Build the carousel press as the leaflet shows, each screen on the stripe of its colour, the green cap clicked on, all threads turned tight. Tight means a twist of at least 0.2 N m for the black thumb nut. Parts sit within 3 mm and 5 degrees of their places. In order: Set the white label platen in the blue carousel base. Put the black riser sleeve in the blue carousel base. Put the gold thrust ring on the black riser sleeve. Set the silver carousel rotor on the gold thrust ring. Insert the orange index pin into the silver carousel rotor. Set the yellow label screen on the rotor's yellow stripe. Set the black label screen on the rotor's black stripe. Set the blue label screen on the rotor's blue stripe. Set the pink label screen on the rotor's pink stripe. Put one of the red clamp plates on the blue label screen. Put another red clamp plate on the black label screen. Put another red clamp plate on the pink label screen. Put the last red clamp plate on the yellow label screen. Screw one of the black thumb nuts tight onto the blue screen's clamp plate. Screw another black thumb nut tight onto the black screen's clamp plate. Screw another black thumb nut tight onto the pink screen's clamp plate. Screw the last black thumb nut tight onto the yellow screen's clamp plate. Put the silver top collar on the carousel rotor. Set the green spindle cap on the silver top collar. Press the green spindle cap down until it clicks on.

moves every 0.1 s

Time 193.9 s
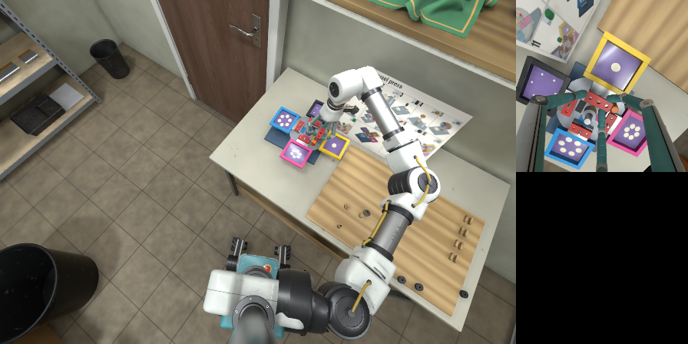C570 R562713374500600501447500415036t500461699i515508700m485508700e604654296

R501504498
R500505498
R499505499
R499505499
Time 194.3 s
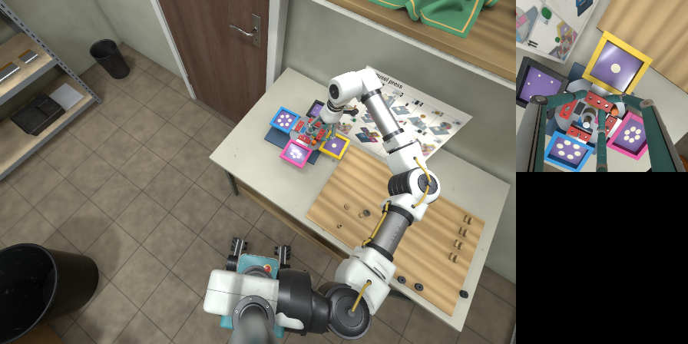C570 R562715373500600501447500415036t500461699i515508700m485508700e605655295

R499505499
R499505499
R499505499
R499504499
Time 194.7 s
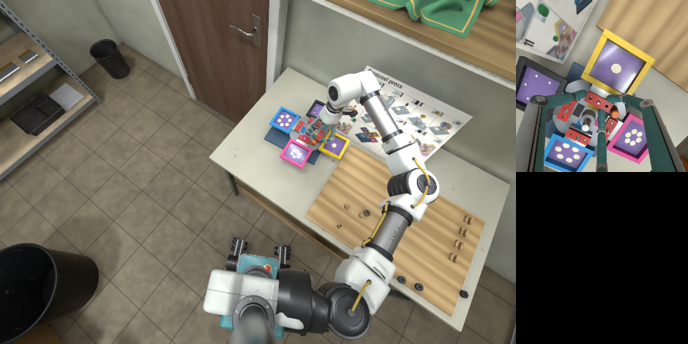C570 R562717373500600501447500415036t500461699i515508700m485508700e605656295

hold
hold
R499499499t500499500i498499499m504499499
R499498499t500498500i497499498m505499498
Rt500498500i495499498m507498498
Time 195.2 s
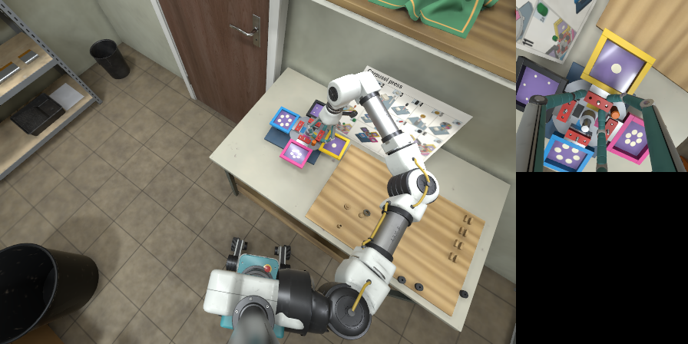C570 R562717373500600501447500415038t500459699i515508700m484508700e605656295

Ri492498498m510497497
Rt500502500i491498498m512497497
Ri489498498m514496496
hold
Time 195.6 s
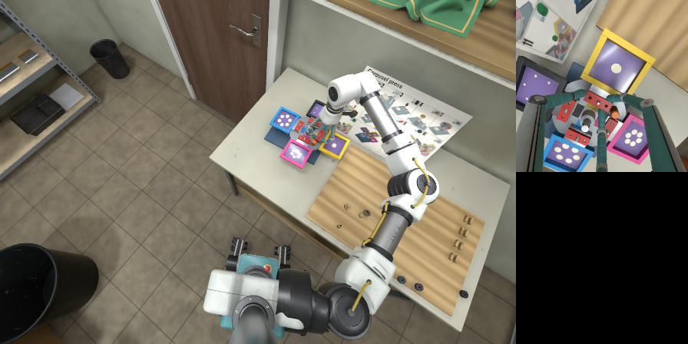C570 R562717373500600501447500415038t500459700i515508700m485508700e605656295

hold
Rt500488500i509505499m490506500
Rt500484499i508504498m491505499
Rt500488500i507504498m491505499
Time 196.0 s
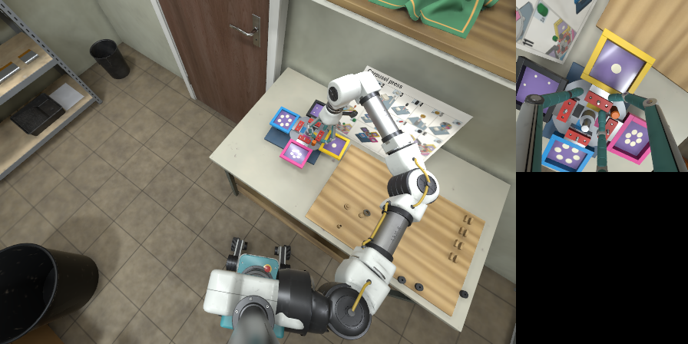C570 R562717373500600501447500415054t500448699i521511699m479512699e605656295

Rt500501500i505503500m495503500
Rt500506500i502502501m499501500
Ri500501501m501500500
Rt500503500m502499500
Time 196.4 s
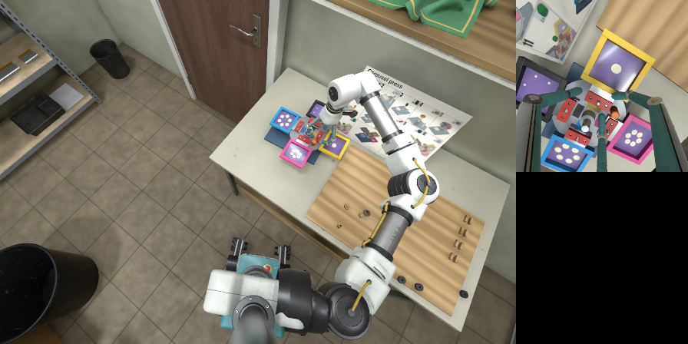C570 R562717373500600501447500415058t500450699i524514699m476514699e605656295

hold
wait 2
R499492499t500503500i498499500m501499500
R499483496t500508500
R503469488t500512500
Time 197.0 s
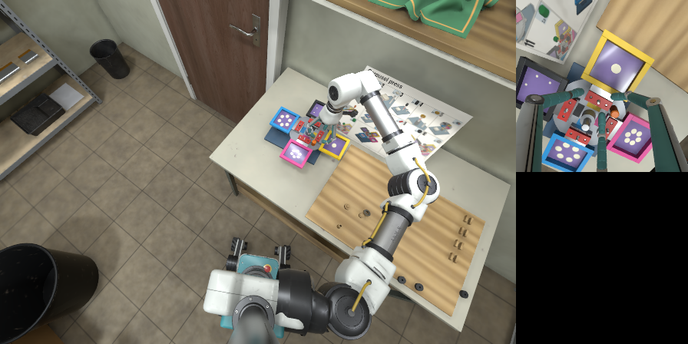C570 R562716373500600501447500415053t500453699i523513699m477513699e605655295

R509460475t500512500
R518466457499498500500t500512500
R526479440499496500500t500506500e542494456
R531496429499493500500t500506499i490494498m510494498
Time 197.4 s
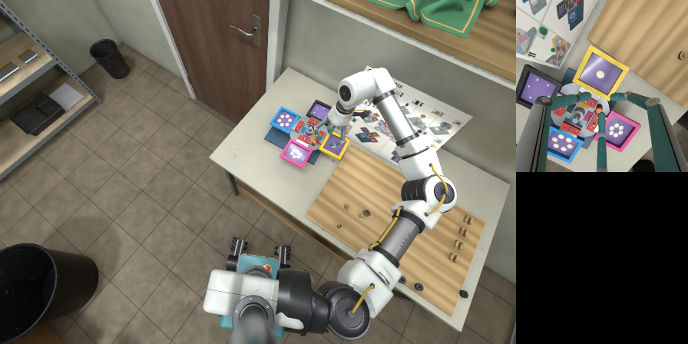C570 R566706364500600501448501415042t500469699i522513699m478513699e614651287

R533506424499491500500t500502500i500500501m500500501
R532512423499488500500t500502500i499499500m501500500
R532513424499486500500t500502501i505503501m495503501
R532513424499484500500
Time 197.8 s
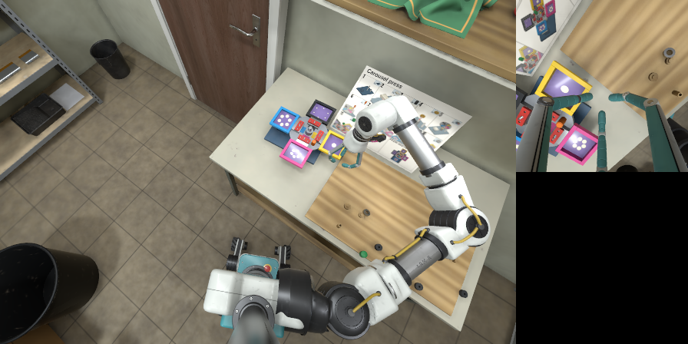C570 R579708338500600501459501409036t500473699i519511699m480511699e629654266

R532514423499483500500
R532514424499483500500t500501500
R532514424499484500500
R532513424499484500500
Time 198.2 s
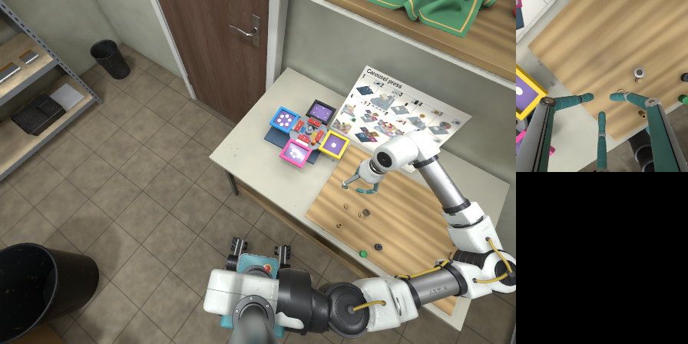C569 R590714313500600501477501403037t500475700i521512699m478512699e638655240

R532513424499484500500
R532513424499484499500
R532514424499484499500e490490401
R532514424499486499500
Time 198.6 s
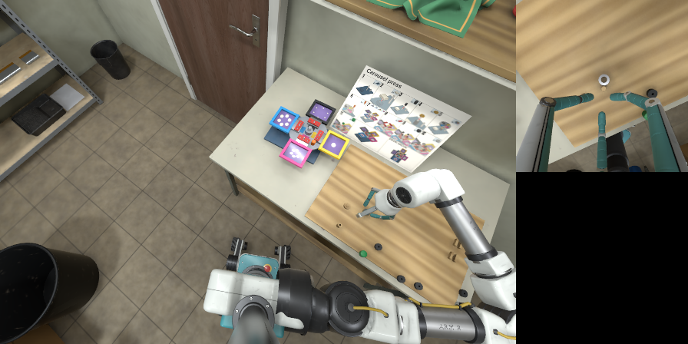C569 R600718292500600501493501400037t500475700i521512699m478512699e639652208

R531515425499489500500
R529519431499493500500
R525522440499496500500e467490429
R517523458e475494452
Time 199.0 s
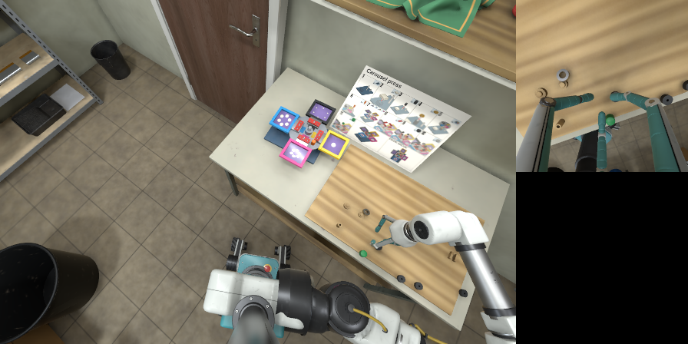C569 R610724268501600500505500400037t500475700i521512699m478512699e630648179

R510521475
R504514489
hold
hold
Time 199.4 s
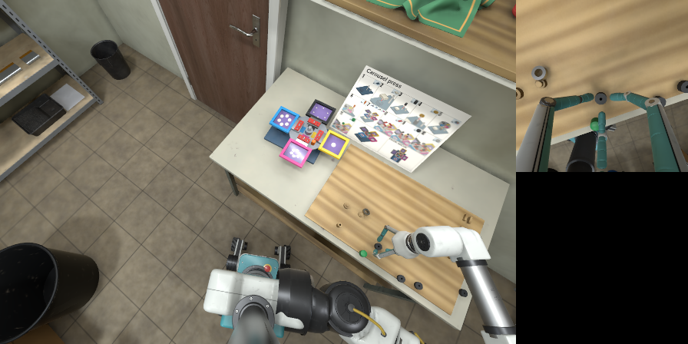C569 R614730260501600500506500400037t500475700i521512699m478512699e626648172

hold
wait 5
R499503501500499500500
R500508503501499500500
R500512503
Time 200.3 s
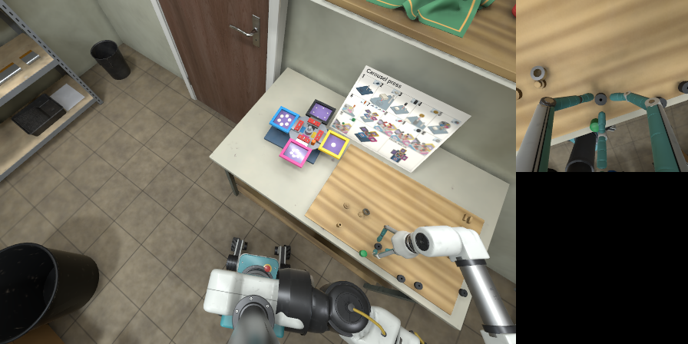C569 R615732260501600500507500400037t500475700i521512699m478512699e626648173

R499513502
R499509500
hold
hold
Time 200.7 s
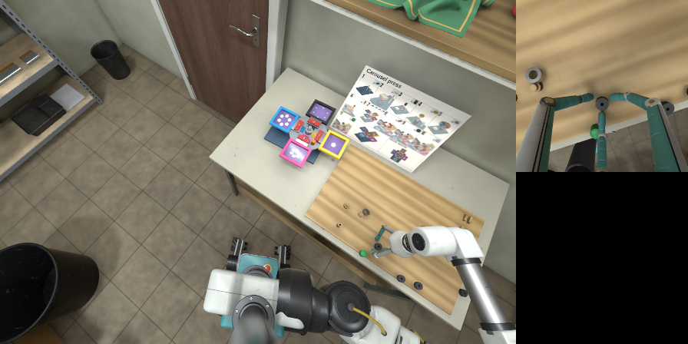C569 R615735261500600500507500400037t500475700i521512699m478512699e627648174

hold
hold
Rt500506500i496498500m504498500
hold
Rt500506500i496498500m504498500
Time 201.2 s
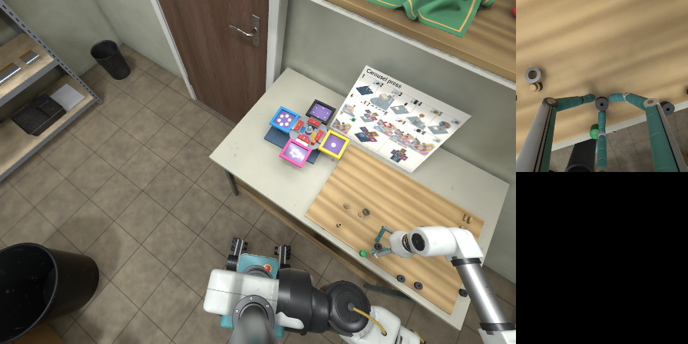C569 R615736261501600500507500400032t500478700i519511699m480511699e627648174

Ri497498500m504498500
Rt500505498i494497498m505497498
Rt500501500i499499500m501499500
Rt500503499i497498499m503498499
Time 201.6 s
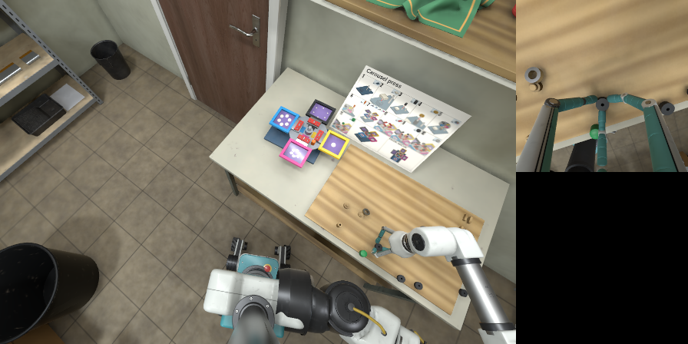C569 R615736261501600500507500400023t500483699i516509699m484510699e627648174

Rt500507498i492495498m508495498
Rt500511497i487493496m513493496
Rt500509497i489494496m512493496
Rt500507498i491495497m510494497
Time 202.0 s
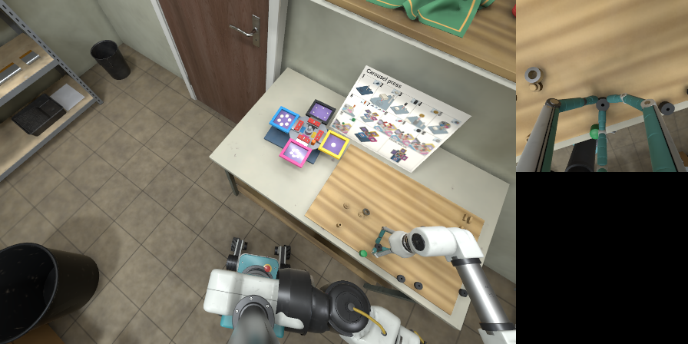C569 R615736261501600500507500400021t500485699i515508699m485509699e627648174

Rt500505498i492496497m508495497
Rt500504499i493497498m507495498
Ri494497498m506496498
Rm508495498
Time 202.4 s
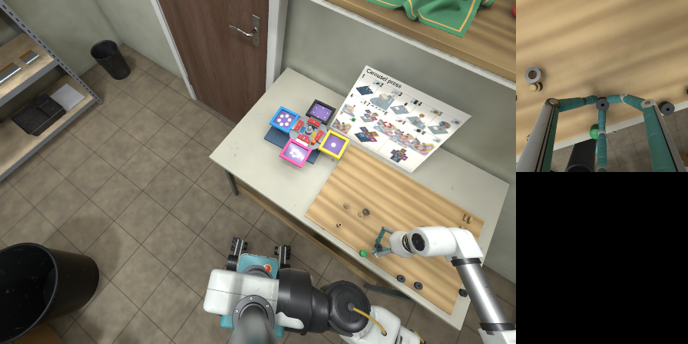C569 R615736261501600500507500400022t500484699i515509699m484509699e627648174

Rm508496498
R498498500m507496498
R498492501
R496484504t500504499i494498498m506497498
